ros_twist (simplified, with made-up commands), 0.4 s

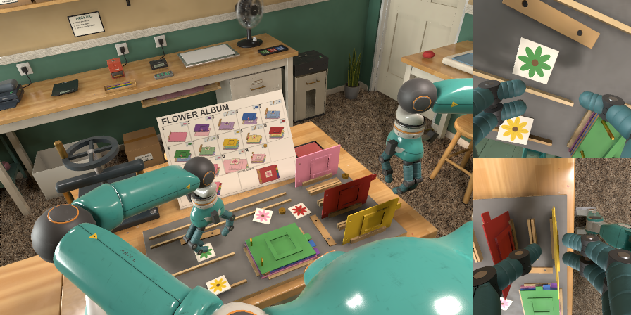R 318 -275 1064, 1 1 -100, -100 1 -1, 22, tips 0 -20 146, 12 19 146, -12 19 146. L 440 175 944, 0 0 -100, 30 -96 0, 52, tips 0 36 135, 12 -33 132, -12 -33 133. Base. Camera -157 262 1638, 78 -23 -59, -35 -93 -10

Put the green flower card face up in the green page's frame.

right_twist: {linear: {x: 0.000, y: 0.000, z: 0.000}, angular: {x: 0.00, y: 0.00, z: 0.00}}
right_gripper: {position: 0.022}
right_thumb: {thumb_x: 0.000, thumb_y: 0.000, thumb_z: 0.000}
right_index: {index_x: 0.000, index_y: 0.000, index_z: 0.000}
right_middle: {middle_x: 0.000, middle_y: 0.000, middle_z: 0.000}
left_twist: {linear: {x: 0.033, y: 0.062, z: -0.012}, angular: {x: 0.03, y: 0.01, z: -0.61}}
left_gripper: {position: 0.052}
left_thumb: {thumb_x: 0.000, thumb_y: -0.001, thumb_z: -0.004}
left_index: {index_x: 0.000, index_y: 0.000, index_z: 0.000}
left_middle: {middle_x: 0.000, middle_y: 0.000, middle_z: 0.000}
cmd_vel: {linear: {x: 0.000, y: 0.000}, angular: {z: 0.000}}
